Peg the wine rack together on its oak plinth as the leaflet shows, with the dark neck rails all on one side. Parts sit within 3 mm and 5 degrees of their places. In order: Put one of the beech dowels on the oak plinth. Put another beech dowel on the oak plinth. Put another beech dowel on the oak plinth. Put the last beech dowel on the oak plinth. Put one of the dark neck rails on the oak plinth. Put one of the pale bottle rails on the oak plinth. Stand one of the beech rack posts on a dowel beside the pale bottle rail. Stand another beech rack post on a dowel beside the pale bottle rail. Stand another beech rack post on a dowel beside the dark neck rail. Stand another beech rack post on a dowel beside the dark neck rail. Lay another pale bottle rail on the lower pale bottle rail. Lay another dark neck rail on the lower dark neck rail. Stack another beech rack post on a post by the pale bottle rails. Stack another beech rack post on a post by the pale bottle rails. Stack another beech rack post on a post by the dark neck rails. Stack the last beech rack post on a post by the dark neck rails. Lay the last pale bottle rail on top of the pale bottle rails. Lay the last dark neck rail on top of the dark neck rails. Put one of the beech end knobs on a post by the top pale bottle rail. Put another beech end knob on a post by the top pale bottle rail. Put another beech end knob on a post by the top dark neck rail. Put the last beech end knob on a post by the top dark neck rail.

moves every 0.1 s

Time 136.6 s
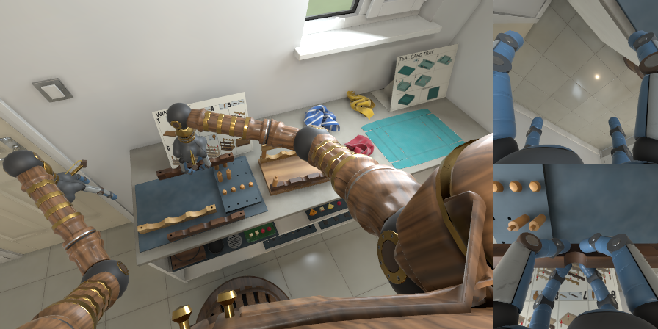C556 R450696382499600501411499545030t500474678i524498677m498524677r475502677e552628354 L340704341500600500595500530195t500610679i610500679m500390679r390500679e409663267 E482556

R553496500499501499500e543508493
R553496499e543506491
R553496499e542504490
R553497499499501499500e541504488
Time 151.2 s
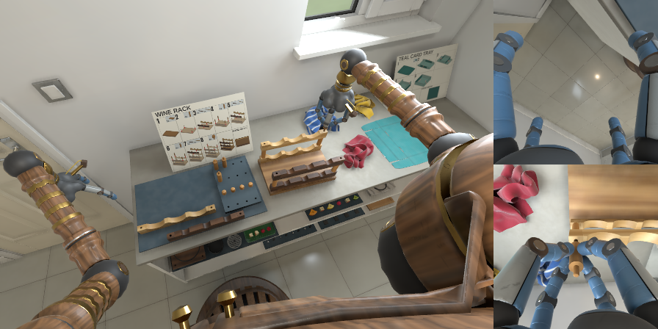C556 R590680429500600499413500550014t500483677i517500678m500517678r483500678e628611332 L340704341500600500595500530195t500610679i610500679m500390679r390500679e408663267 E482556

R499503498i475502484m498475484r523498485
R499503499
R500503499
R500504498
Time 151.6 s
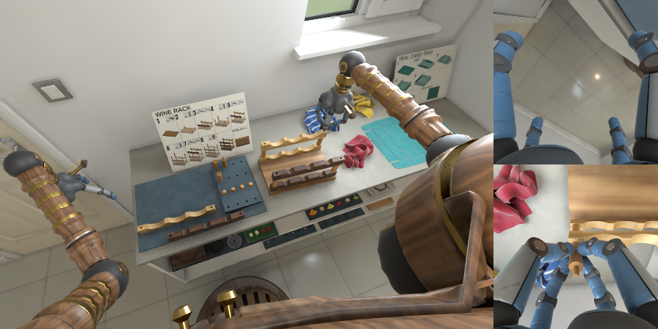C556 R590682429500600499413500550014t500483677i517500678m500517678r483500678e628612332 L340704341500600500595500530195t500610679i610500679m500390679r390500679e408663267 E482556

R499504498
R499503498
R499503499
R500504499
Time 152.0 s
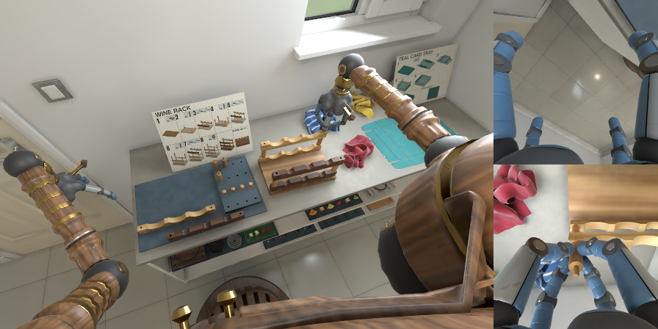C556 R590684429500600499413500550014t500483677i517500678m500517678r483500678e627613331 L340704341500600500595500530195t500610679i610500679m500390679r390500679e408663267 E482556

R499504498
R499502498
hold
Rt500517490i474501483m499474483r524498485
hold
Rt500515491i477501485m499476485r522498487
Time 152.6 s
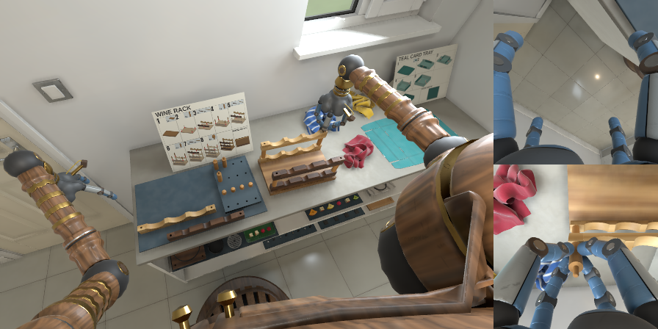C556 R590685429500600499413500550015t500482678i518500678m500517678r483500678e627613331 L340704341500600500595500530195t500610679i610500679m500390679r390500679e408663268 E482556

Rt500507496i489501494m500489494r510499495
R499500498t500499500i500500501m500500501r500501500
Rt500499500i501500500m500501500r499500500
Rt500499500i501500500m500502500r499500500
Rt500498499i502500499m500502499r498500499
Rt500497499i503500499m500503499r497500499
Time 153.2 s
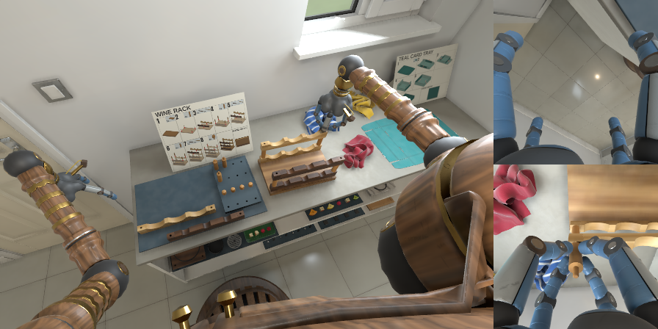C556 R590685429500600499413500550020t500480677i520500678m500520678r480500678e627613331 L340704341500600500595500530195t500610679i610500679m500390679r390500679e408663267 E482556

Rt500496499i504500499m500503499r496500499
Rt500498500i503500500m500503500r497500500
R499493499t500498501i503500501m500503501r497500501
R499486499
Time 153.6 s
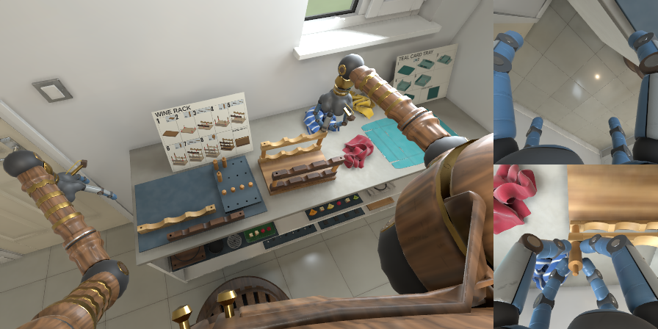C556 R589684429500600499413500550026t500477677i523500678m500523678r477500677e627613331 L340704341500600500595500530195t500610679i610500679m500390679r390500679e408663267 E482556

R500477499t500498501i502500501m500502501r498500501e503487505
R500469498t500499501
R493466497t500499501
R485469495
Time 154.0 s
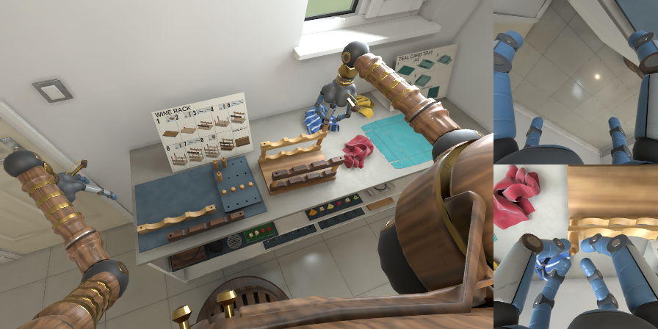C556 R588673428500600500413500550030t500475679i525500678m500524678r475500678e629608332 L340704341500600500595500530195t500610679i610500679m500390679r390500679e408663267 E482556

R471478493
R458489490e488500512
R450499488e484505513
R449505487500500500500e482508513
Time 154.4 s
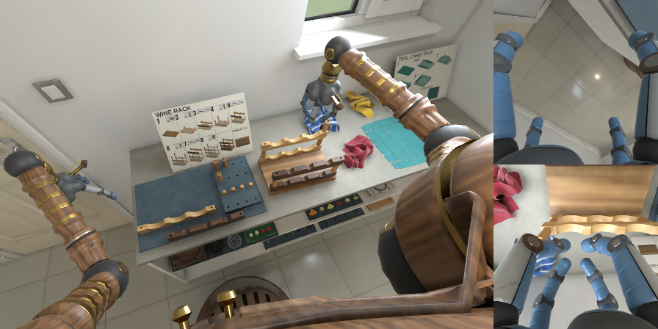C556 R572667425500600500413500550030t500475679i525500678m500525678r475500678e626608336 L340704341500600500595500530195t500610679i610500679m500390679r390500679e408663267 E482556

R449509487
R450511487
R450513487
R451514488e475510514
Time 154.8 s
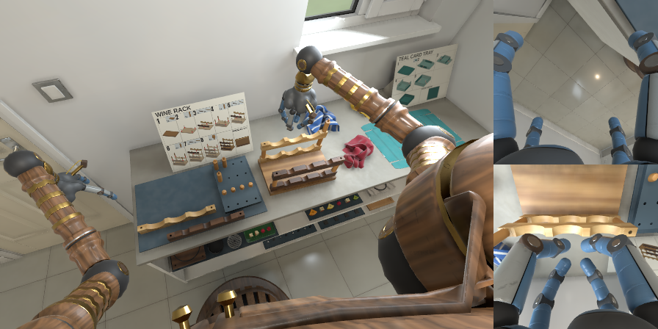C556 R547673419500600500413501550030t500475679i525500678m500525679r475500678e617614341 L340704341500600500595500530195t500610679i610500679m500390679r390500679e408663267 E482556

R451515488e475509513
R452515488e473510513
R452516488e471511512
R452516487e469511512
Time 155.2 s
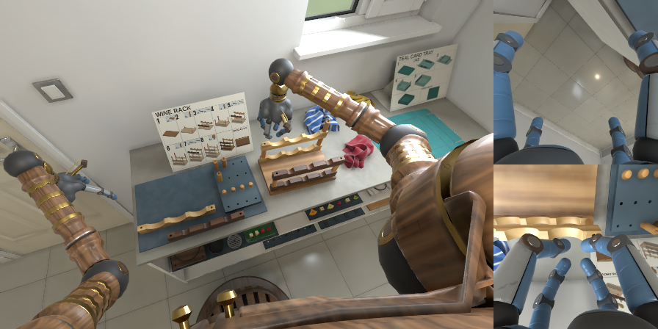C556 R525681414500600499413501550030t500475679i525500678m500525679r475500678e606618346 L340704341500600500595500530195t500610679i610500679m500390679r390500679e408663267 E482556

R452516487e468510511
R452516488e467510511
R452517488e466509510
R453517488e465508510
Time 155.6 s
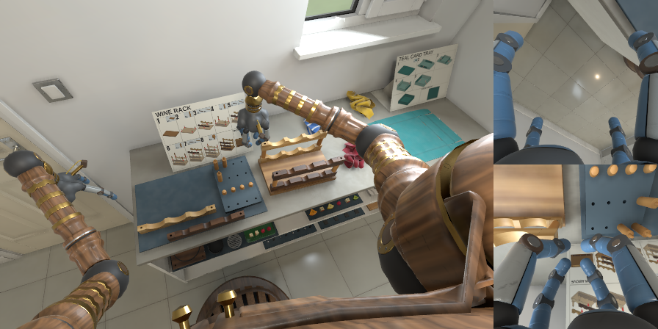C556 R504689409501600499413501550030t500475679i525500678m500525679r475500678e592622350 L340704341500600500595500530195t500610679i610500679m500390679r390500679e409663267 E482556

R453517488e464507509
R453518488e462507507
R454518489e462506506
R456519489e463506505
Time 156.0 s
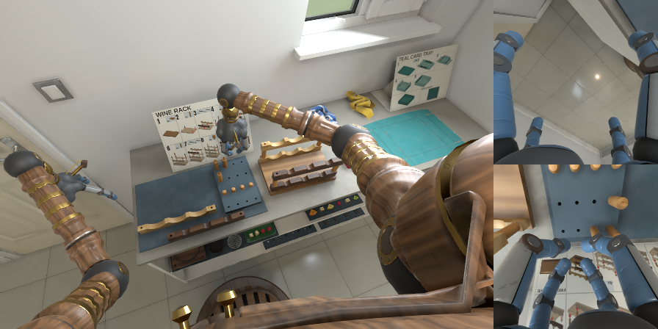C556 R483697405501600499413501550030t500475679i525500678m500525679r475500678e576625354 L340704341500600500595500530195t500610679i610500679m500390679r390500679e409663267 E482556

R464517490e469505503
R476514493
R488508496
R497502498
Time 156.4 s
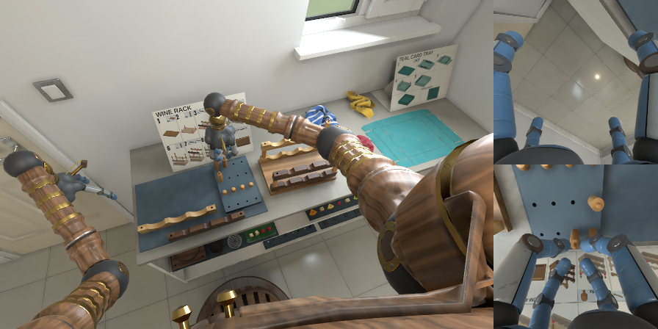C556 R473703402501600499413501550030t500475679i525500678m500525679r475500678e566627354 L340704341500600500595500530195t500610679i610500679m500390679r390500679e409663267 E482556

hold
hold
hold
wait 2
R503499500
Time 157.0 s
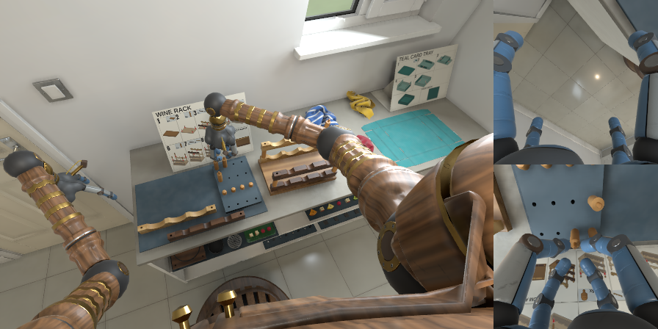C556 R473703402500600500413500550030t500475679i525500678m500525679r475500678e566627354 L340704341500600500595500530195t500610679i610500679m500390679r390500679e409663267 E482556

hold
hold
hold
R501508498
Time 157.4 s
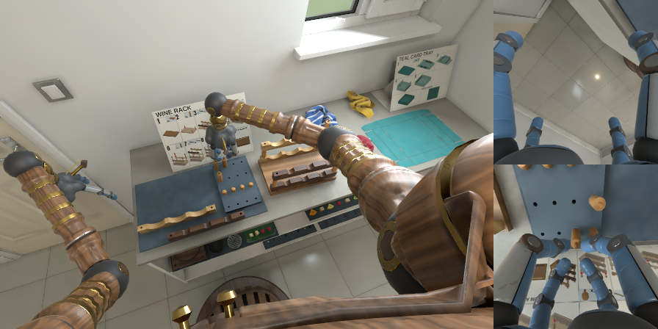C556 R474703402500600500413500550030t500475679i525500678m500525679r475500678e566627354 L340704341500600500595500530195t500610679i610500679m500390679r390500679e409663267 E482556

R501517498
R500525498501500500500
R500529499
R501526499
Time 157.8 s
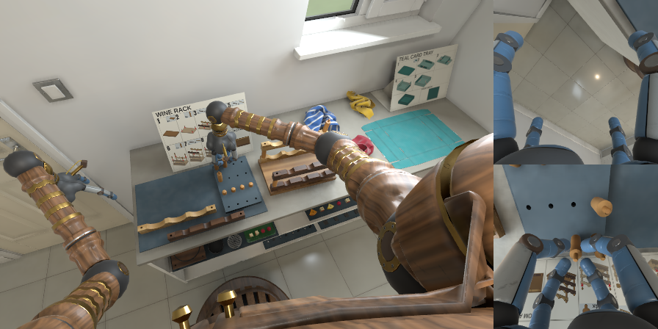C556 R474713402500600500413500550030t500475679i525500678m500525679r475500678e564631351 L340704341500600500595500530195t500610679i610500679m500390679r390500679e409663267 E482556

R501519498t500503500i498500500m500498500r502500500e494503498
R501510498t500505500i496500500m500496500r504500500
R501503500t500505500m500496500
Rt500505500i496500500m500495500r504500500
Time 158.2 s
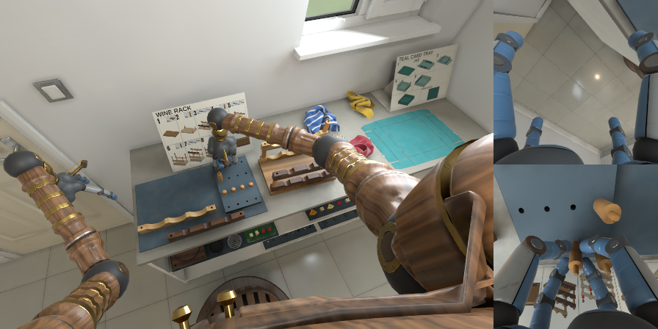C556 R474719402500600500413500550023t500479679i522500679m500522679r478500678e564633351 L340704341500600500595500530195t500610679i610500679m500390679r390500679e409663267 E482556

R501499499t500505500i496500500m500495500r504500500
Ri496500500m500495500r504500500
R501497499t500504498i496500498m500495497r504500498
R501488499t500511493i486500491m500484490r514500492
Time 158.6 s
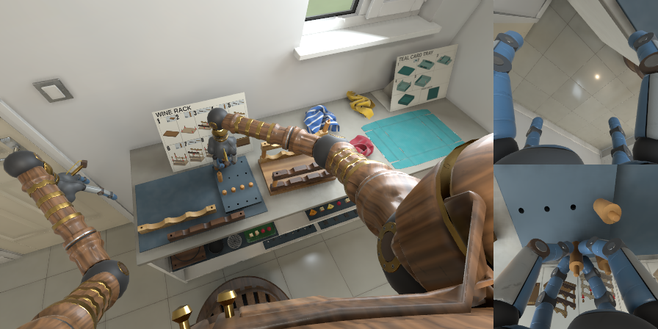C556 R474719402500600500413500550017t500482680i519500679m500519680r482500679e564633351 L340704341500600500595500530195t500610679i610500679m500390679r390500679e409663267 E482556

R502476499t500516490i479500486m500477485r520500487
R506462500t500514492i482500489m500480488r517500490
R512454501i481500489m500479487r518500489e513485510
R524454503t500515491i480500488m500478486r519500488e521483509
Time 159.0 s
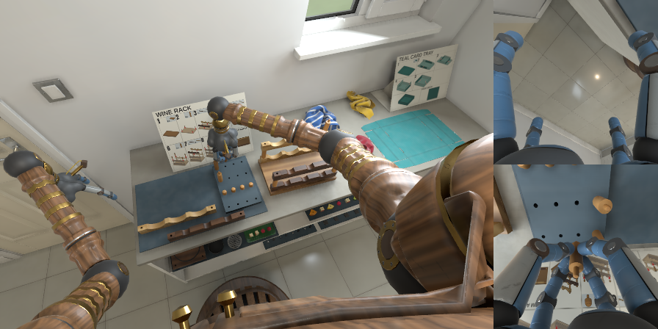C556 R476704402500600501413499550014t500484678i518500677m500518678r483500677e569628353 L340704341500600500595500530195t500610679i610500679m500390679r390500679e409663267 E482556

R533458504
R540464506
R545471507
R548474507e533489497
